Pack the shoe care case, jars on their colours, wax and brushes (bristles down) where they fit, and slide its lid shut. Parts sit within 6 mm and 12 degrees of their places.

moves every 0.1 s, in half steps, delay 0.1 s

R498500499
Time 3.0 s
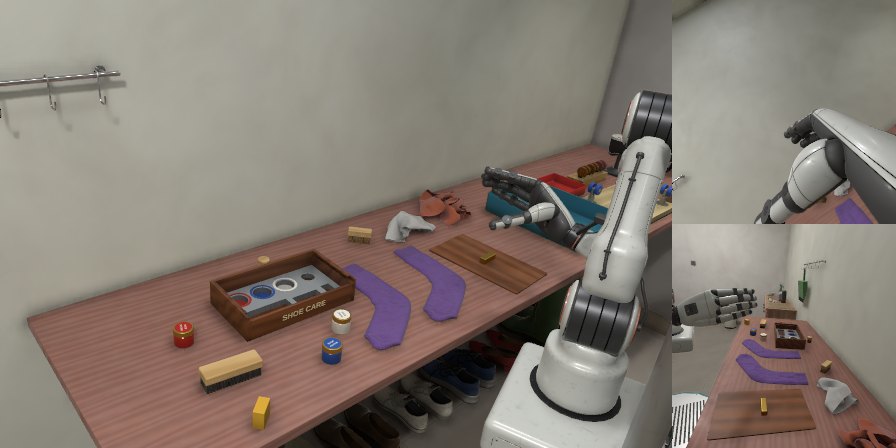C526 R603636575400503506504457590136t521485675i530648677m506649678r482650673l460647646e643563499

Ri499500500m500497500
Ri497500500m500473498r500485502l500497502
Ri494500500m501438479r501441491l502469509
Ri493500499m502425446r502417458l509424494
Rm503448440r503433425l510416453
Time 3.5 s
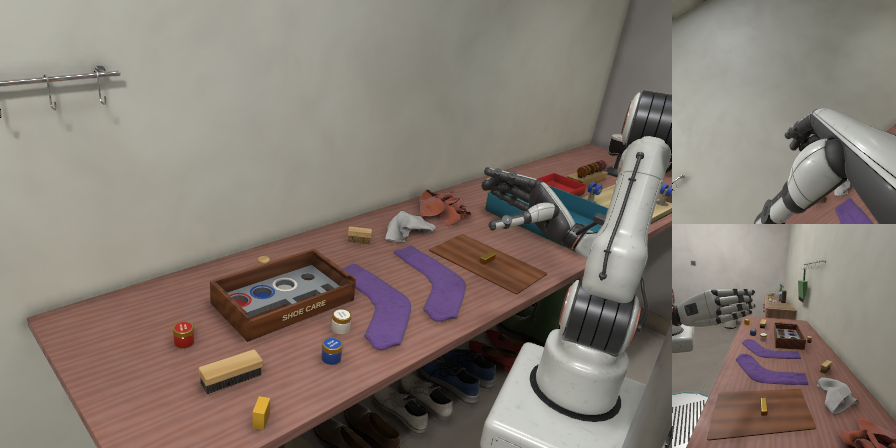C526 R603637575400503506504457590116t521484675i525648677m506597664r483603669l462623654e643563499

Rm502480460r501473440l505452435
Rr501495474l502489452
Rm500499492r501500497l500500484
Ri500501500m500500494r501500494l501500494
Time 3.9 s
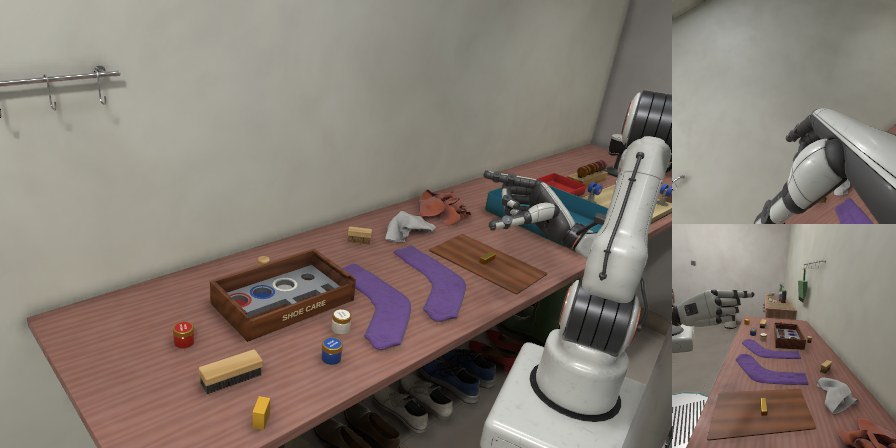C526 R603637575400503506505457590097t521484675i522643678m509562611r485556600l469555589e643563499

R497498503501498498500t500506501i500496500
R489498510505498493500t500511501i500490500
R477500523508496486500t500514501i500488500
R465502535511492479500t500513500i500489500
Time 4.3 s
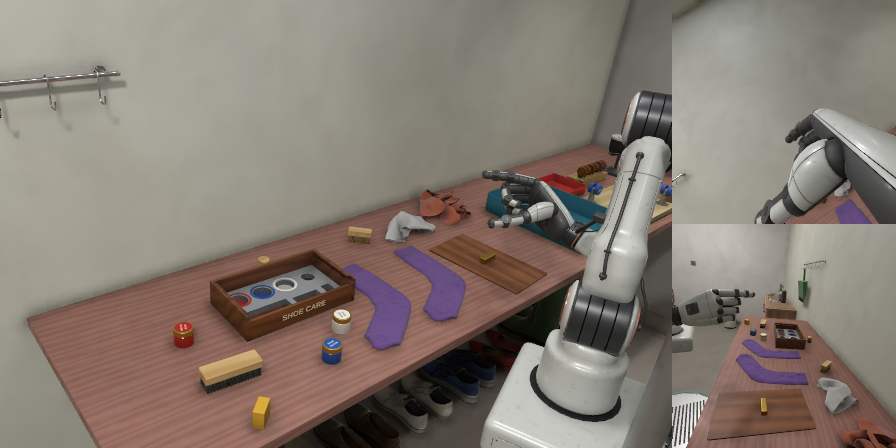C526 R601637577400506505502455589083t522493676i522635678m509562606r486557594l470555585e642563499

R459502545516490474500t500512500i500489500
R455502548518490473500t500511500i500496500
R452502549517490470500t500505500i500496500
R452504551518492469500t499500500i500499500
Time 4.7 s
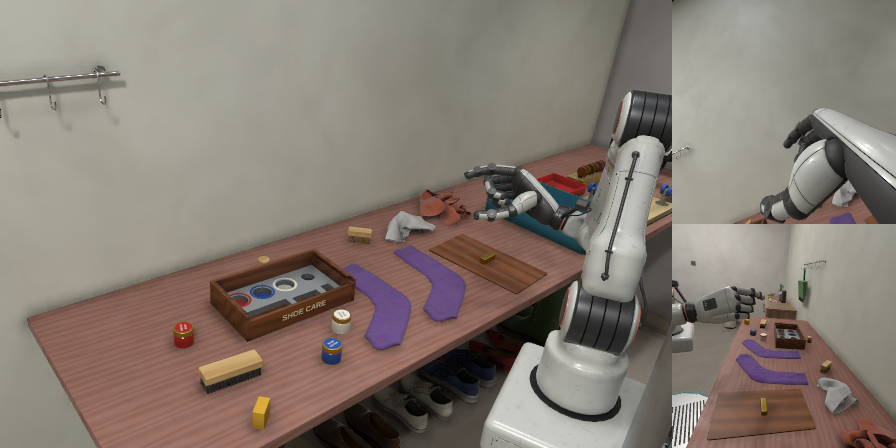C526 R592638586403525498485446583063t522509677i522624678m509562606r486557594l470555585e639563503

R452506551520492469500t500506500i500492500m500500498r500500498l500501498
R451506548519492471500t500502500i500499500m500500499r500501500l500500499
R450506550520492469500t501507500i500495500m500500499r500500499
R450506550520492469500t500499500i500503500m500500501r500500501
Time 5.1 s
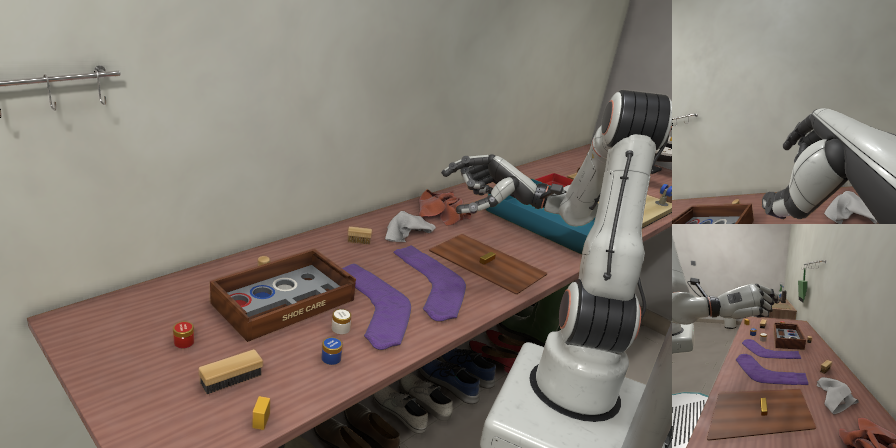C526 R582641598411546495465440572057t521512677i522620678m509562605r486557593l470555584e636565506

R451508548517492470500
R451510548519492471500
R449512548520492469500
R449514548520492469500
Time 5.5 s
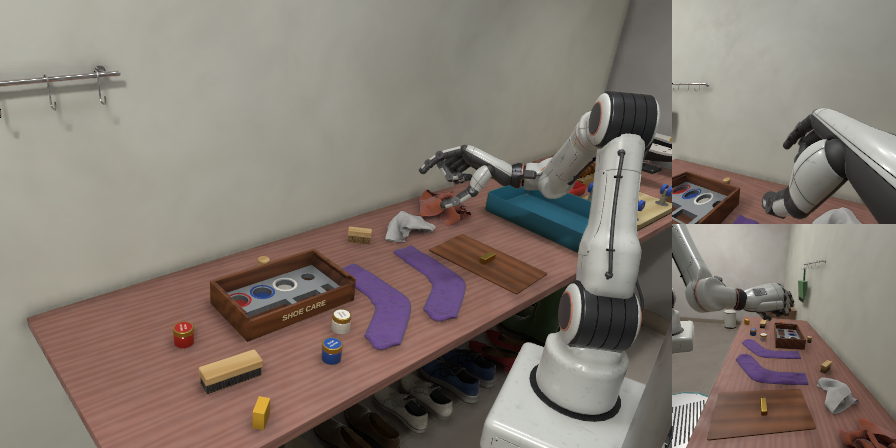C526 R572645609424565495446441560059t522512677i522622678m509562606r486557594l470555584e632567511

R449512548520490469500
R449516548522490470500
R449516548521492472500
R448518545519492471500
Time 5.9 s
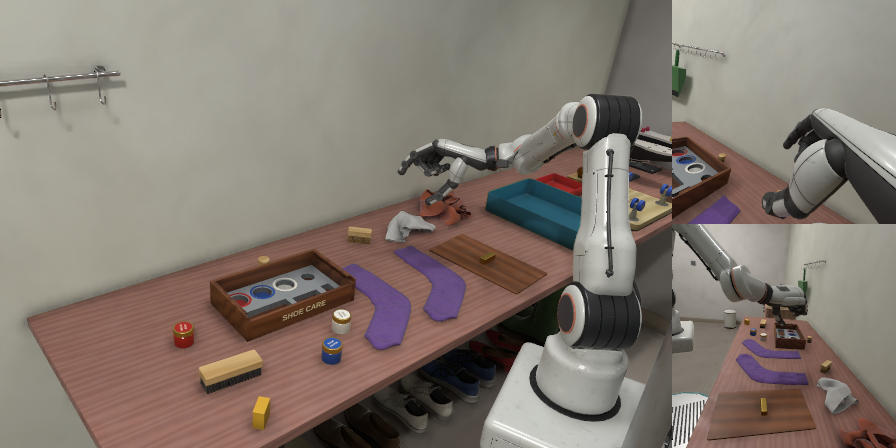C526 R561649620441581500428448546059t522512677i522622678m509562606r486557594l470555584e627570517

R448520545520490469500
R448524545522490470500
R447528547522490470500
R447530547521490472500
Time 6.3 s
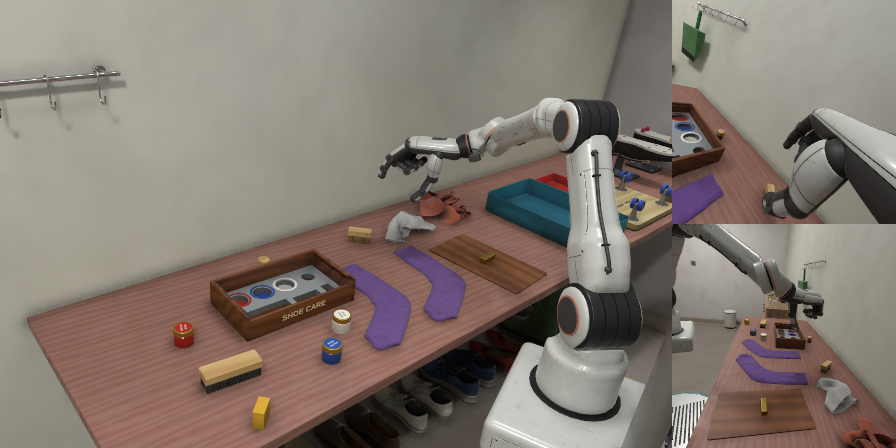C526 R551655631461592507414460533059t522512677i522622678m509562606r486557594l470555584e620575524

R450532546521490472500
R450538544521490472500
R448544545522490470500
R448554545522490470500
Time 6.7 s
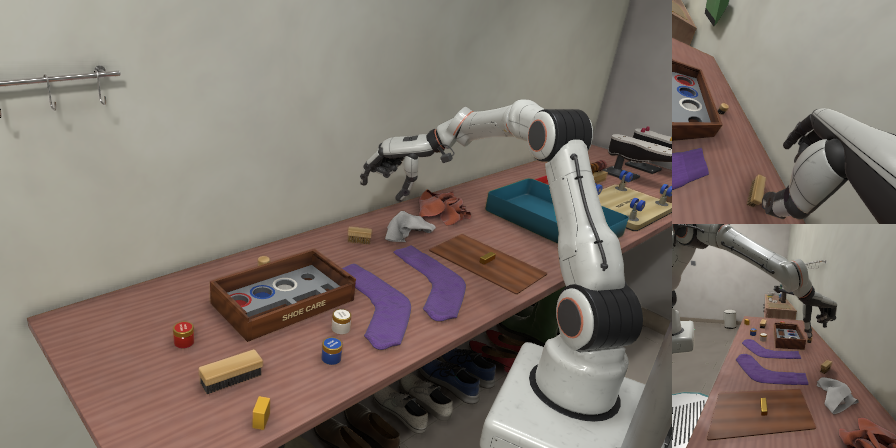C526 R540664642480596518405477521059t521512677i522622678m509562606r486557594l470555584e611584533

R450562544521490472500
R454574541520490474500
R461582533518492479500
R475586522513494486500
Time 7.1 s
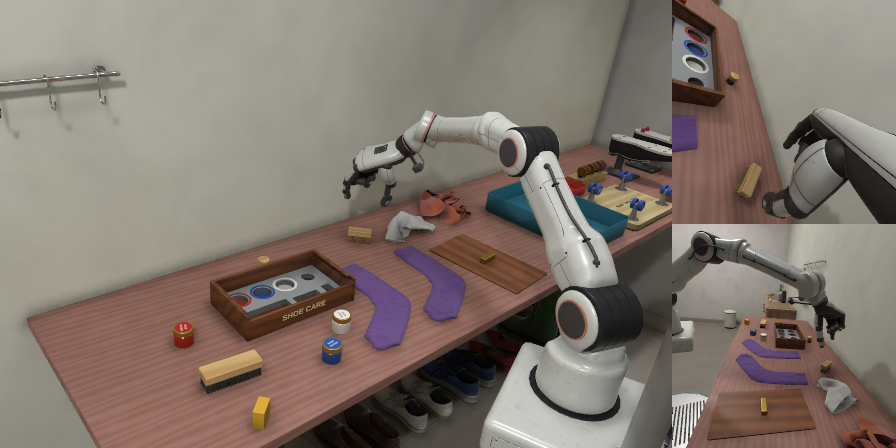C526 R530679652499596529401495511059t521512677i522622678m509562606r486557594l470555584e601598540

R488572512508498492500
R496548505505500498500
R500522500
hold
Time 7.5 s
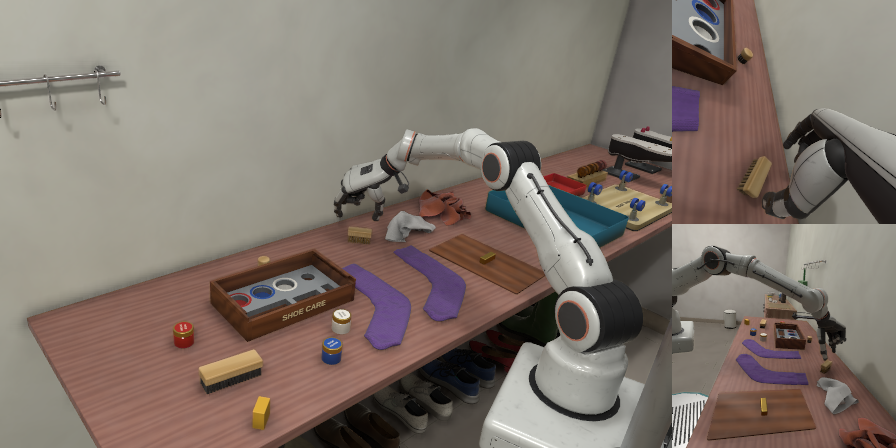C526 R528692655503594534400500509059t521512677i522622678m509562606r486557594l470555584e598603543

R502500496
hold
hold
hold
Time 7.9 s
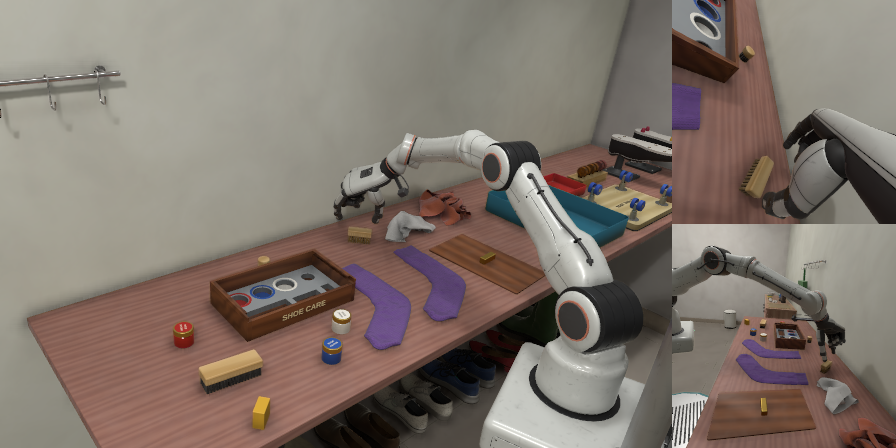C526 R528693655503594534400500509059t521512677i522622678m509562606r486557594l470555584e598603543

hold
R502494496
hold
hold
hold
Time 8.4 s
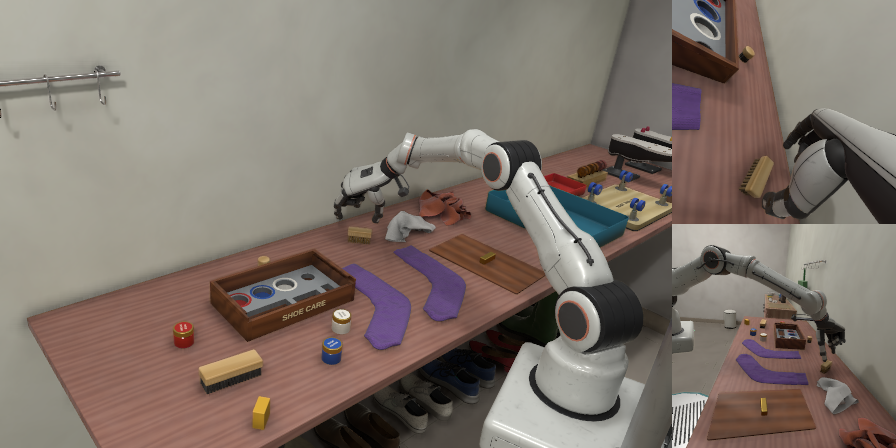C526 R528693655503594534400500509059t521512677i522622678m509562606r486557594l470555584e598602542

R510508498
R516522498500502500500t500503500i500498500
R516540498
R508550497t500512500i500489500m500500497r500501497l501501498
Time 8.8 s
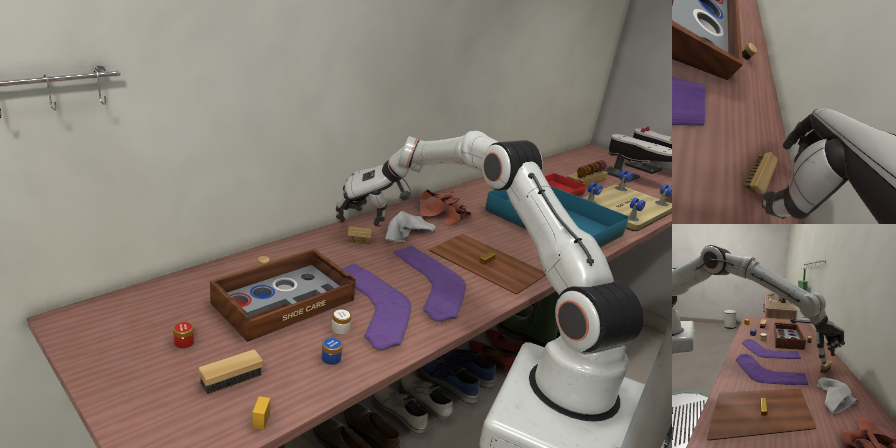C526 R530698655503594534400500510056t522514677i522620678m509562606r486557594l470555584e599603543

R503544497t500501500i499500500m501500500r499500500l501500500
R501526498t500509499i500491499m500500498r500500499l500500499
R501508498t500496500i500503500m500500501r500500501l500500502
Rr500500501l500500501
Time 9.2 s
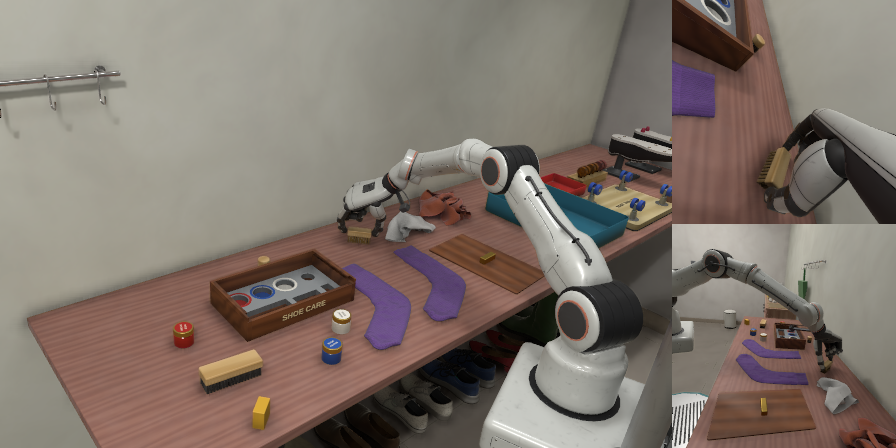C526 R531705655503594534400500510046t521520676i521614678m509562604r486557593l470556584e599606544

Rt500494500i500505500
Rt500498500i500501500m500500501
Rt500504500i500497500
Rt500506500i500495500
Ri500495500
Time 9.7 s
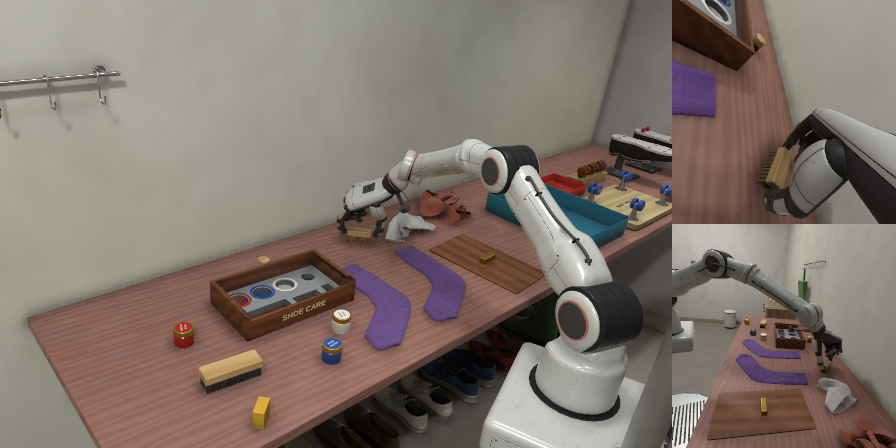C526 R531705655503594534400500510050t521517677i522616678m509562605r486557594l469555584e599606544

Rt500504500i500495500
Rt500504500i500495500
Rt500503500i500497500
Rt501510499i501491499m500500496r500501497l501501497
Rt501516498i501484498m500499495r500500496l501501496
R501496498t501517498i502483498m500500495r500500496
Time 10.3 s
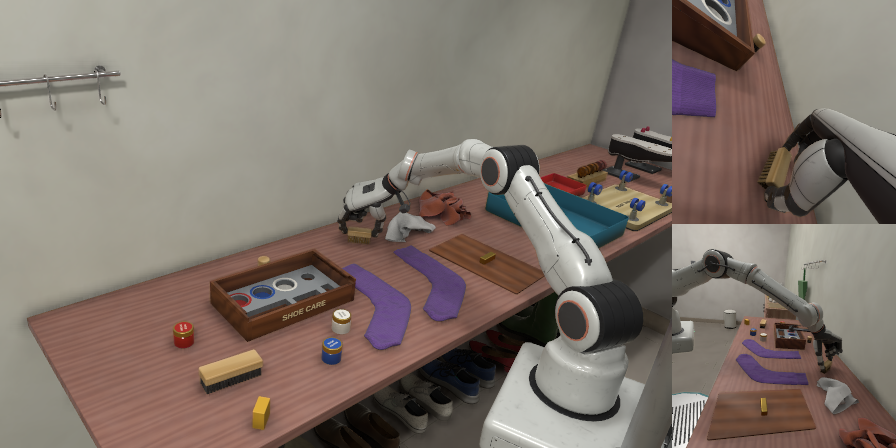C526 R531705655503594534400500510044t522521677i522611678m509562603r486558592l470556583e599606544

R501486498t500519498i501481498m500500495r500500496l501501496
R499472493m500500496r500500496
R494454480500496500500m500500496r500501496l501501497
R486444461501490498500i502481497m500500496r500501496l500501497
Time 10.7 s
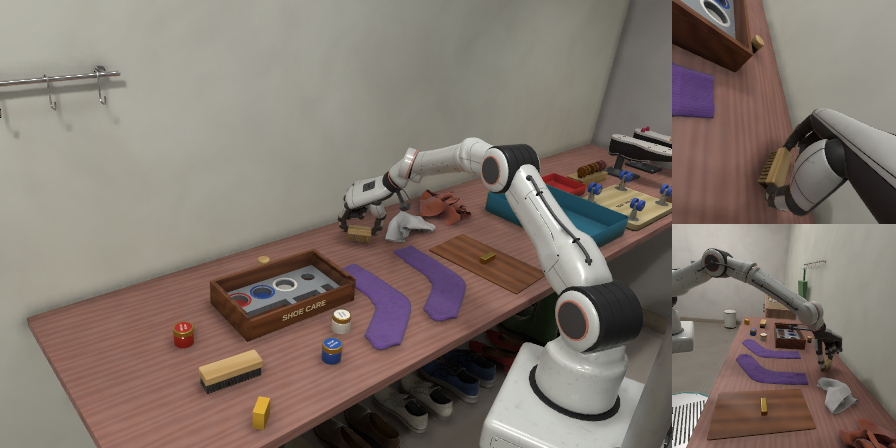C526 R530701654503594534400500509043t521522677i521611678m509562597r486557587l470557578e599602543

R477444438501486498500m500500496r500501496l500501497
R470452419500482500500m500500496r500501496l500501497
R467462411498478499500
R466468407498478499500t502519497m500501497r499501497l500501498
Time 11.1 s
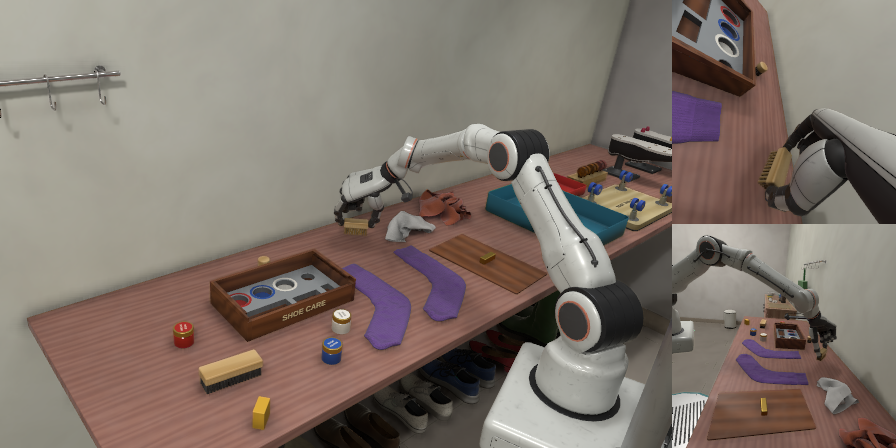C526 R525690640499594535400500497043t521522677i521610678m509562592r486559582l469559574e599590534

R465476406497478501500
R465478404497476501500m500502498r499502499
R465484406498476499500
R465486406498478499500
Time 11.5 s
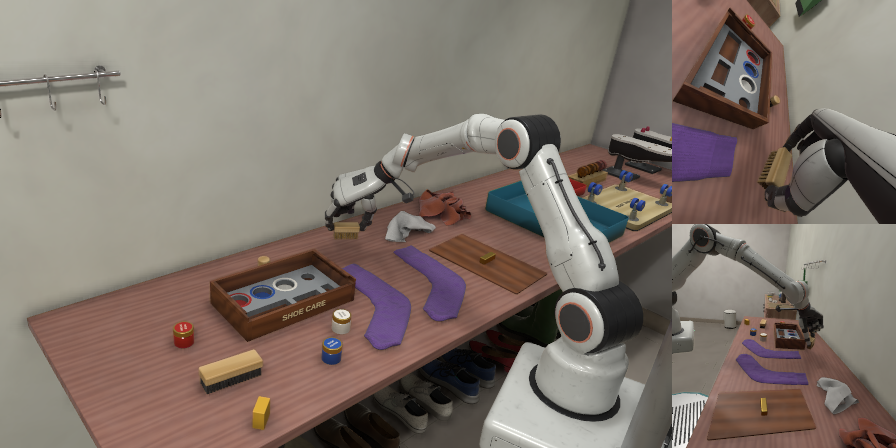C526 R517685620493593535402500480044t522522677i521610678m509564589r485560580l469560573e599581524

R463490403496478498500
R465492404496476498500
R463496403497476501500
R463498405497476501500
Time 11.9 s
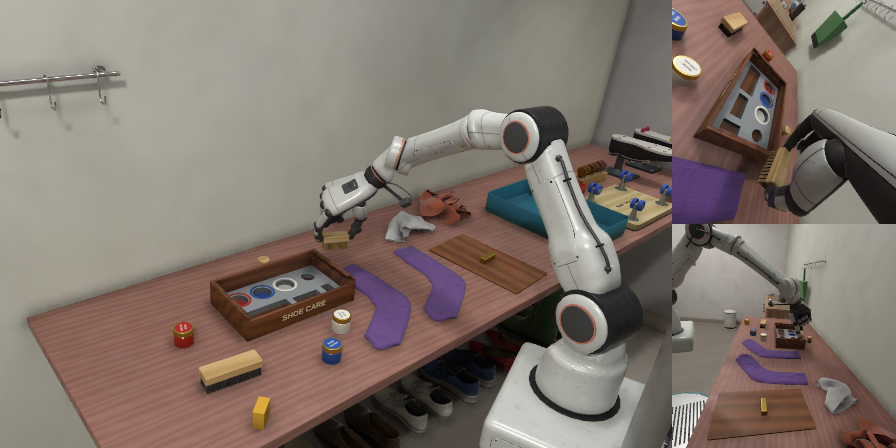C526 R508683599488594533407501464044t522522677i521610678m509564589r485560580l469560573e598576516

R463500403498476499500
R465504406498478499500
R466512407497478501500
R468520414497478501500
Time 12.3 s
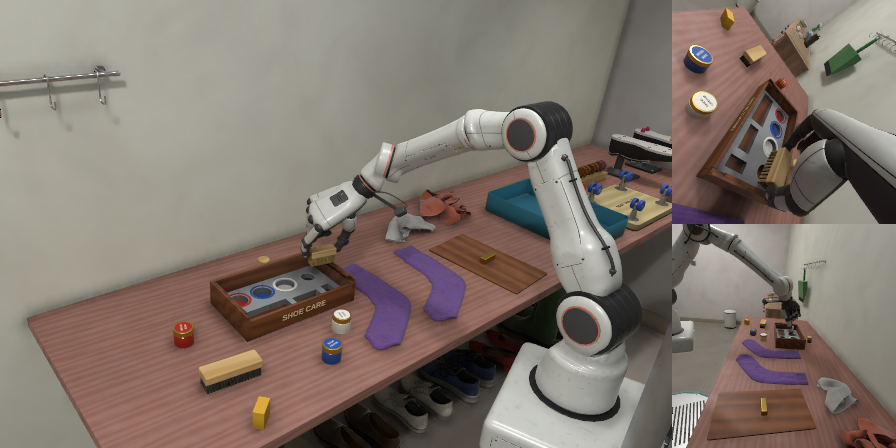C526 R500684578483594530414501448044t522522677i521610678m509564589r485560580l469560573e596573509

R475534432497482501500
R483546453498488499500
R493544477
R499532493499498502500
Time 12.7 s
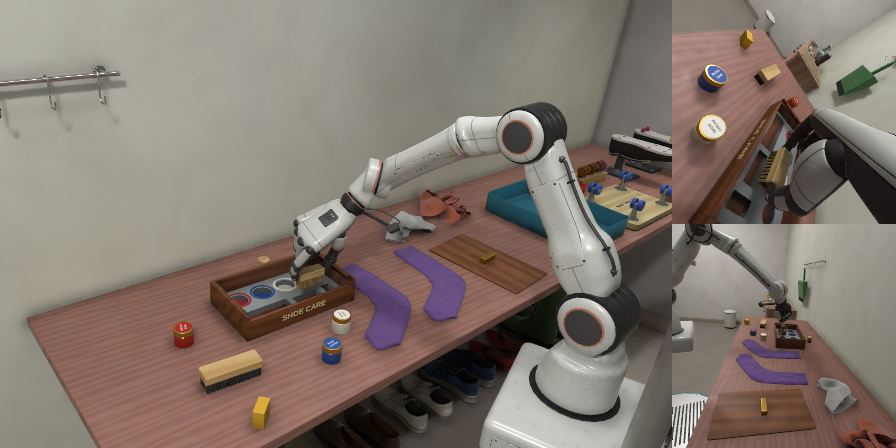C526 R495693565480594528421501439044t522522677i521610678m509564589r485560580l469560573e592575509

R503516499
hold
Rt500519497r500501499
hold
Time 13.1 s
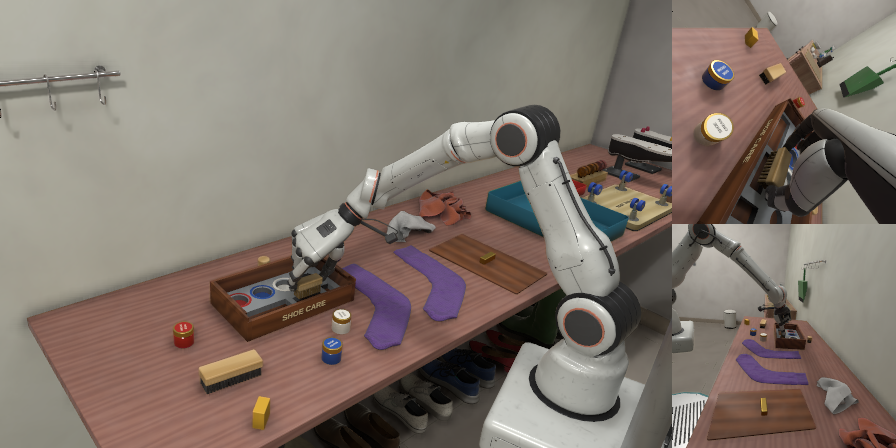C526 R494696565479594527421501438044t522522677i521610678m509564589r485560580l469560573e591576510

hold
hold
R502498501
hold
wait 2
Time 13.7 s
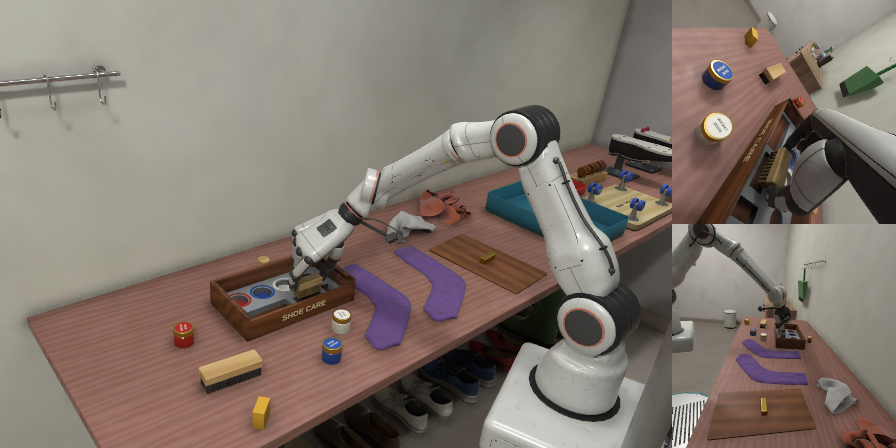C526 R494696565479594527421500438044t521522676i521610678m509564589r486561580l469560572e591576510

R504508502
R506516502
R504522502
R503522499
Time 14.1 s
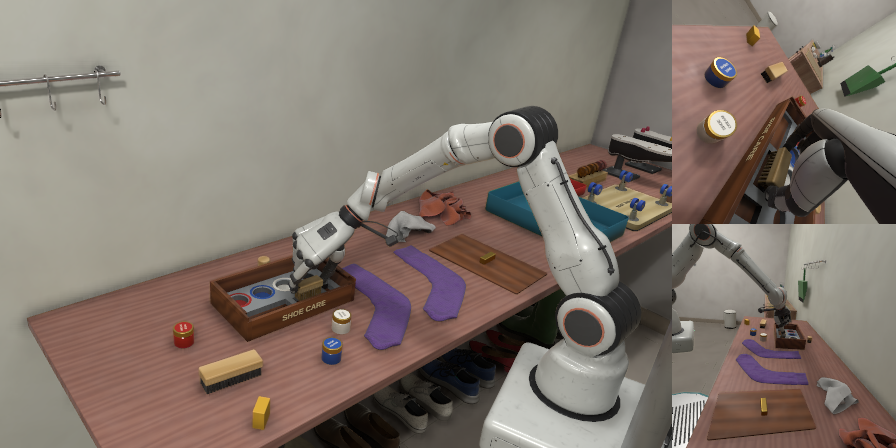C526 R495699566479594527421500438044t521522676i521610678m509564589r486561580l469560572e590577511

R503520499
R503516499
R501508498
R501502498
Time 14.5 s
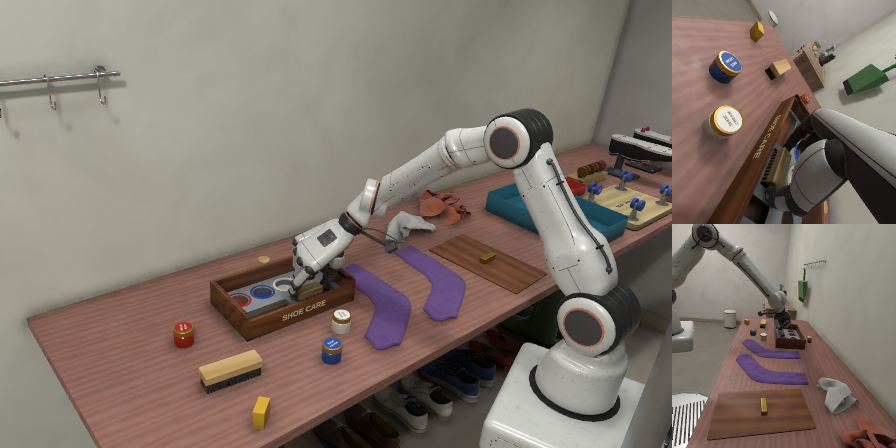C526 R495703565479594527421500438044t521522676i521610678m509564589r486561580l469560572e589578512

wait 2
Rt500510499i501491499
Rt499500500i500499500
Rt500499500i500501500
Rt500499500i500501500
Rt500499500i500502500
Rt500498500i500502500
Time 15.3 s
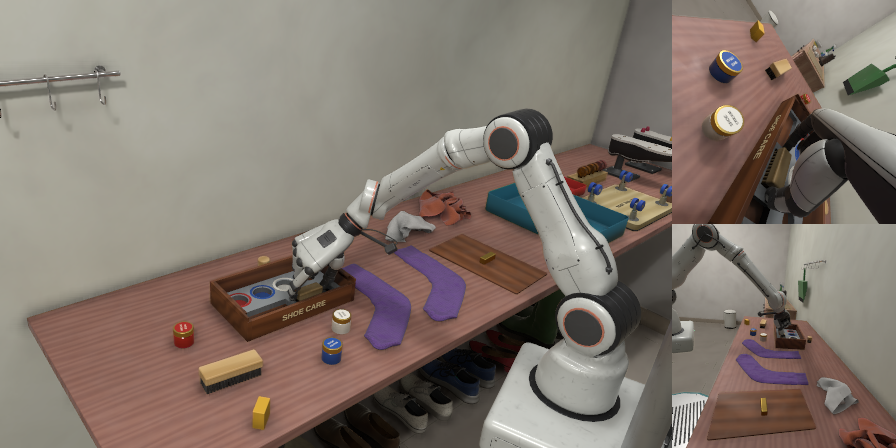C526 R495703565479594527421500438048t521519677i521613678m509564589r486561580l469560572e589578512

Rt500495500i500504500m500498506r500498505l501497503
Rt500497500i500503500m500497510l500498504
Rm500499512r500496506l501497508
Rm500500509r500498507l500499505
R502492501t501501500m500501506r500499506
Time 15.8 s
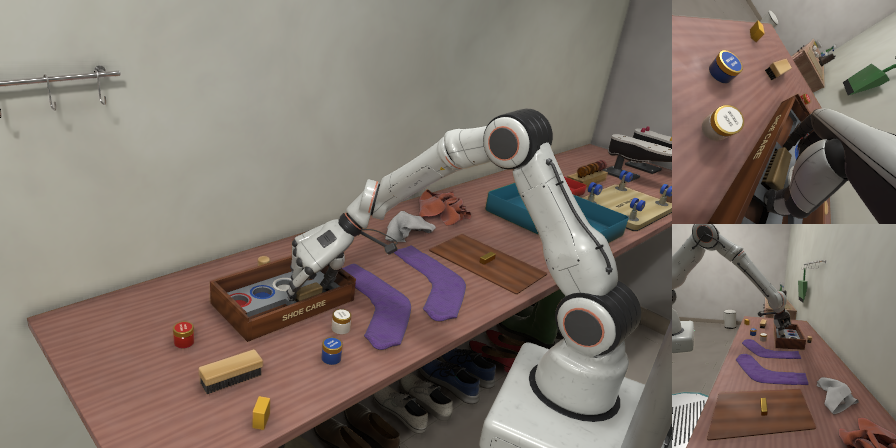C526 R495703565479594527421500438052t521516677i521616678m509562600r486557586l469556579e589578512

R502480501m500500503r500501505l501500502
R504460495m500500502r500500503l501500502
R513442486r500500503l501500502
R526436470t500505500i500495500l501499503
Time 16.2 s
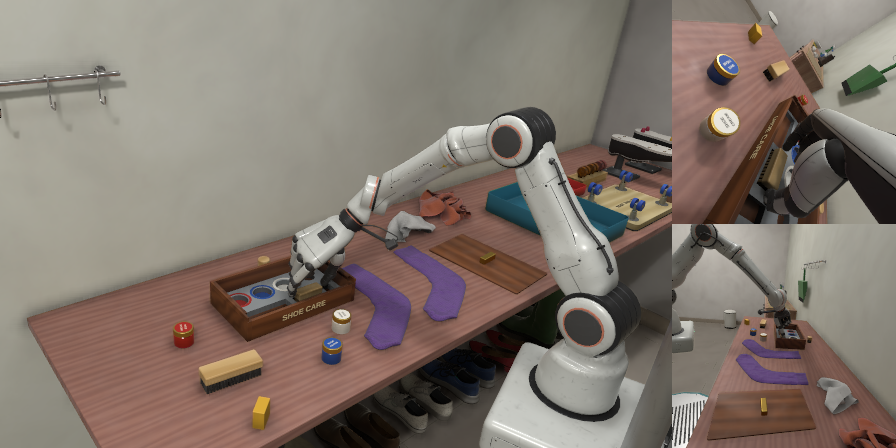C526 R495697565479594527421500438051t521516677i521616678m509562605r486557592l469556582e592575509

R545444447
R558462432t500505500i500495500
R565480426t500504500i500495500
R564500428t500504500
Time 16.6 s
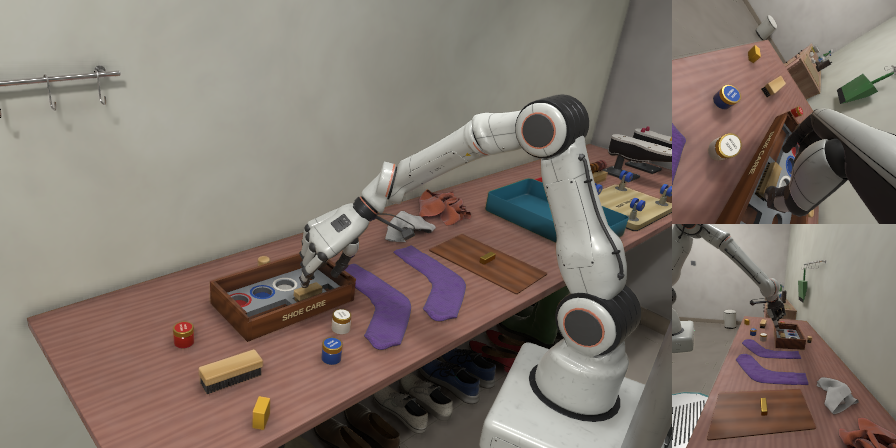C526 R506687553478594528421500438043t521522677i521611678m509562605r486557594l470555585e604565497

R557520435t500501500
R543530451t500507499i501492499m500500498r500500497l500501498
R523532473t500501500i501498500m499500500r500500499l500501500
R508524492i500501500m500500501l500500501
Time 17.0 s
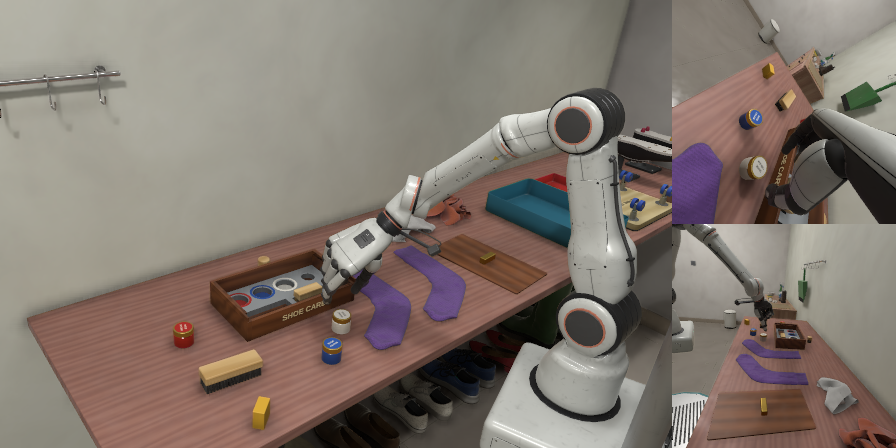C526 R516691541479594528421500438034t521527676i522604678m509562604r486557593l470556583e609562491

Rr500500501
Rr500500501
R501498498
hold
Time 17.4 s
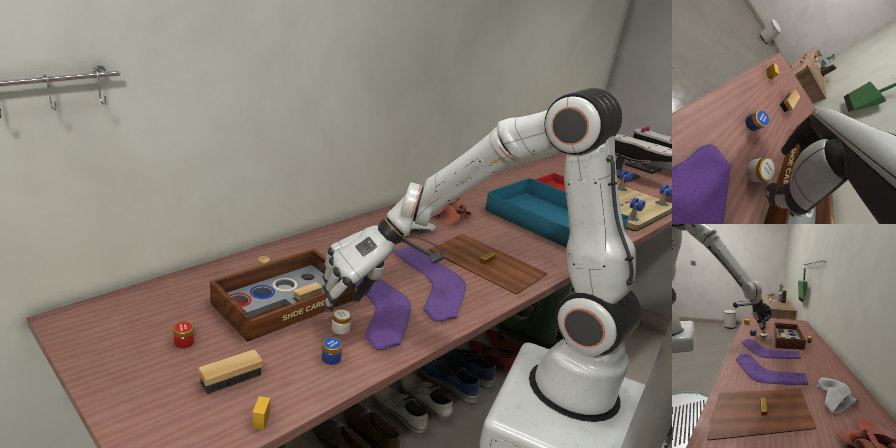C526 R516693541479594527421500438037t521525677i521607678m509562606r486557594l470555585e608562492

hold
R502510501
R502522501t500503500i500497500
R502534501m500500499l501500499
R500540500t500509499i500492499m500500497r500501497l501501497
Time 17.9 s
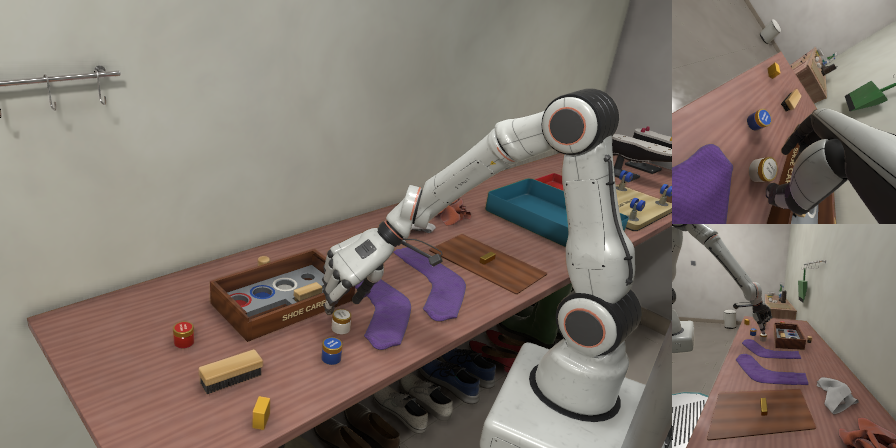C526 R516697541479594527421500438035t521527677i521605678m509562606r486557594l470555585e606564495

R502536501t500502500i500498500m499500500r500501500l501500500
R503522499t500507499i500493499m500500499r500500499l500500499
R503508499t500498500i500502500m500500502r500500502l500500501
Rl500500501
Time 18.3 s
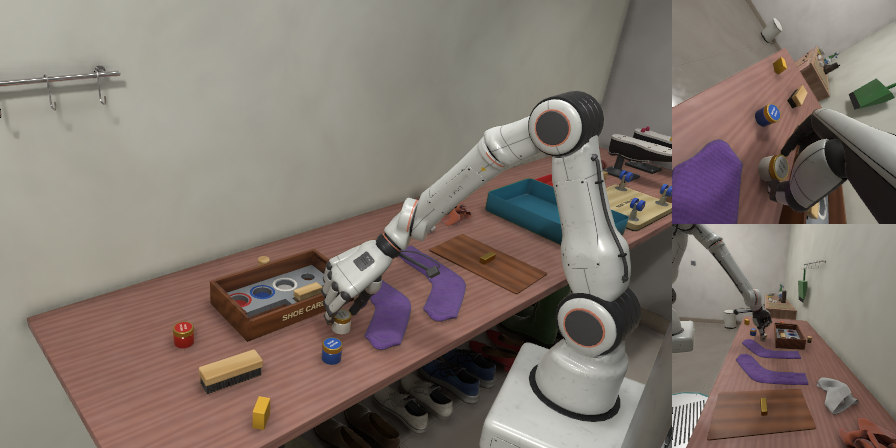C526 R516703541479594527421501438026t521533676i522600677m509561604r486557593l470556584e603565497

Rt500496501
hold
Rt500502500i500499500
Rt500506500i500497501
Rt500506500
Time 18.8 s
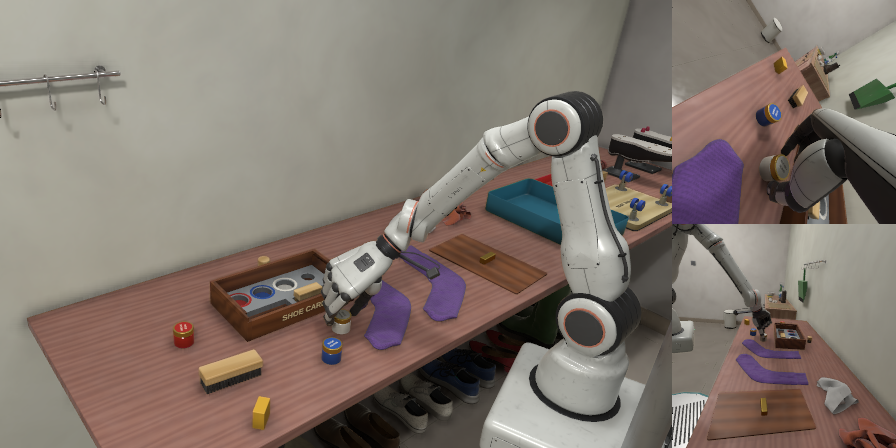C526 R516703541479594527421501438030t521531677i522603678m509561606r486557594l470556585e603565497

Rt500504500i500496500
Rt500504500i500494500
Rt500504500i500494500
Rt500503499i500496499r500500499
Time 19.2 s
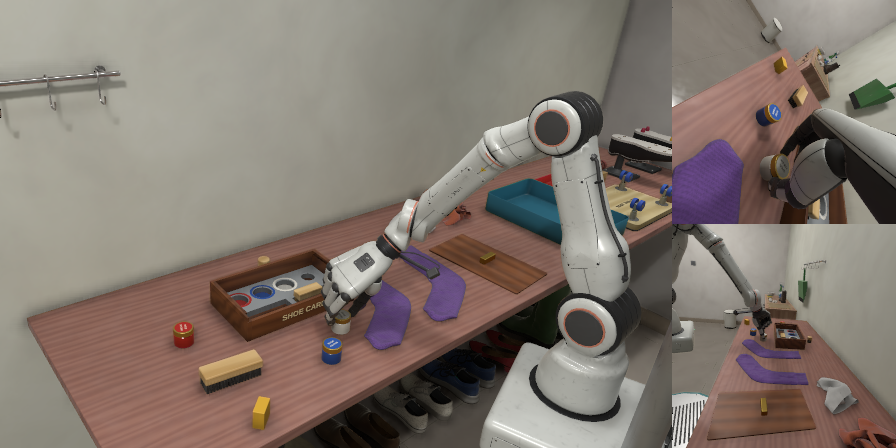C526 R516703541479594527421500438023t522536677i522599679m509561606r486557594l470556585e603565497

Rt501511497i501490497m500500496r500500496l500500497
Rt501518495i502483495m500499495l501500496
Rt501520495i502481495m500500495r500500496l501501496
R501496498i502481495m500500495r500500496l501501496
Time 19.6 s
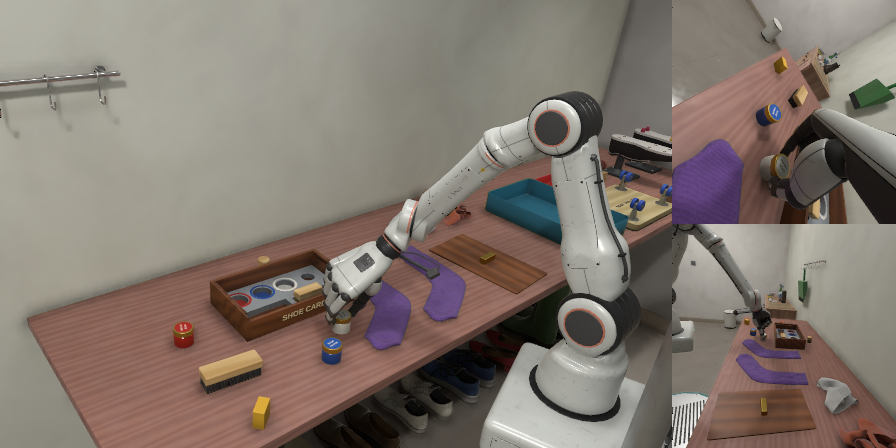C526 R516704541479594527421501438021t521537676i522598678m509561601r486557590l470556581e603565497

R501486498m500500495r500500496
R500470500m500500496r500501496l500501497
R495448507m500500496r500501496l500501497
R487434514m500500496r499501496l500501497
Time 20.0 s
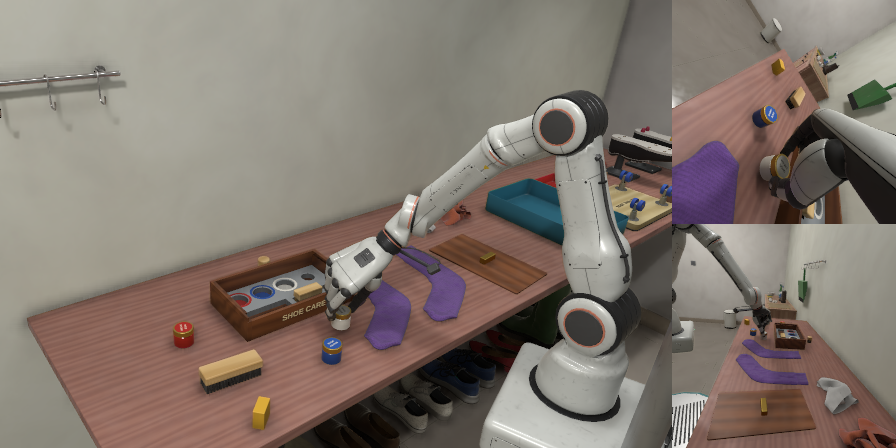C526 R516697541479594527421500438021t521537676i522597678m509561595r486558585l470558577e605564495

R468436534m500500496r499501496l500501497
R448446554
R436464568m500502498r500502498l500501498
R432478571
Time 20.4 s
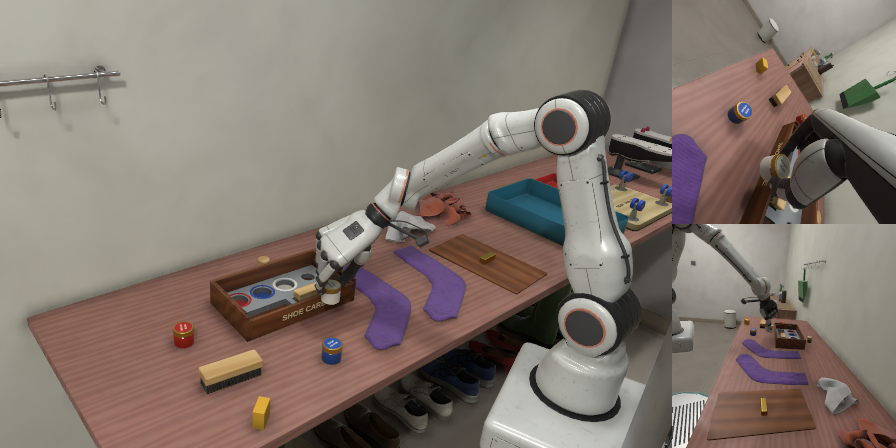C526 R506686552479594527421501438021t521537676i522597678m509562591r486559581l469559573e602565498

R429488572
R430496570m500501499r499502499
R429506572
R433514569
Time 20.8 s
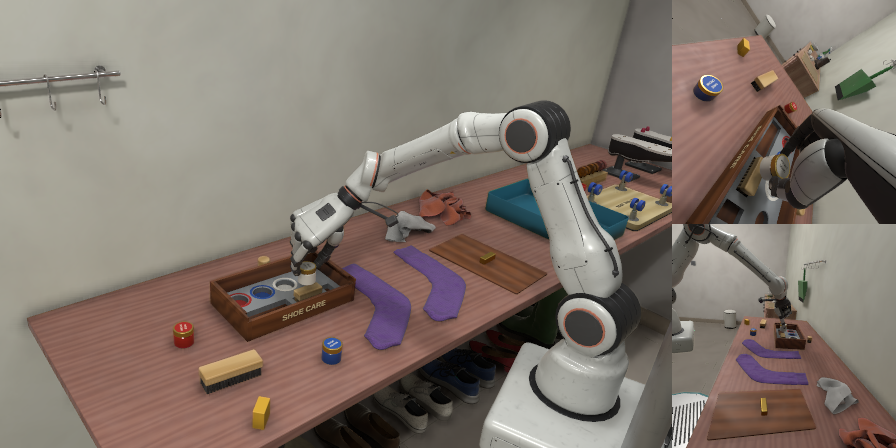C526 R490686568480594527421501438022t521537676i522597678m509564589r485561580l469559573e591576509

R441524560
R453532547
R473534527
R491528511
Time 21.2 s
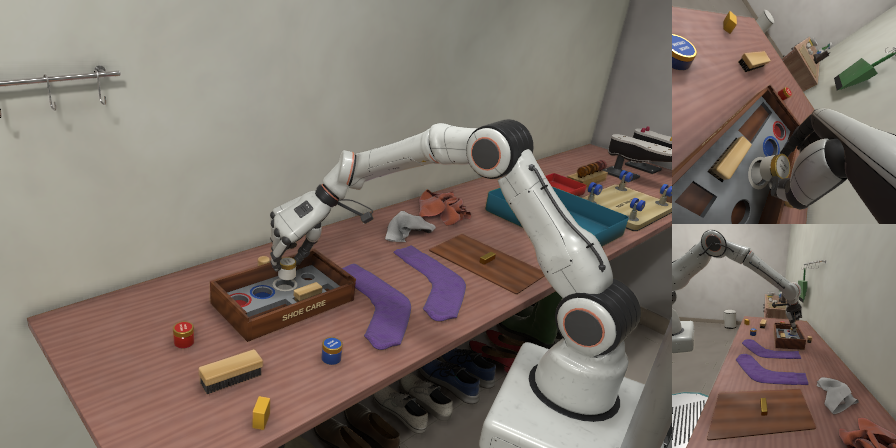C526 R479693578480594526421501438022t521537676i522597678m509564589r485561580l469559573e582587518

R499514502
hold
hold
hold
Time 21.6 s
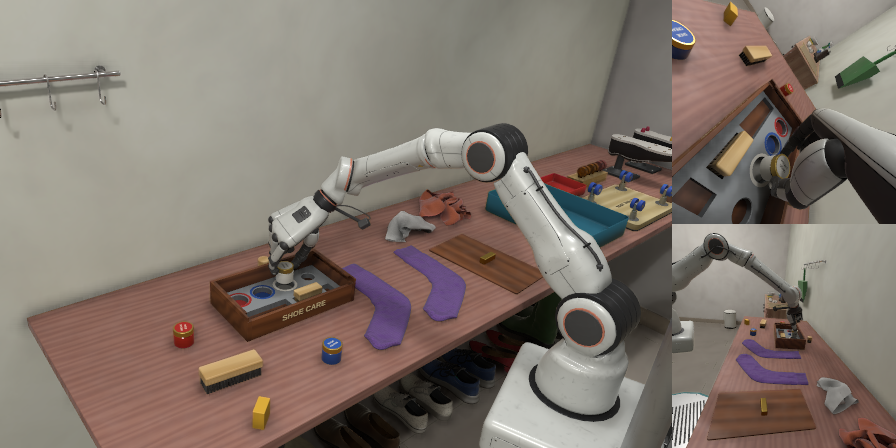C526 R479695579479594527421501438022t521537676i522597678m509564589r485561580l469559573e581588519

R504506500502500501500
R505516498
R505522498502500501500
R503524499
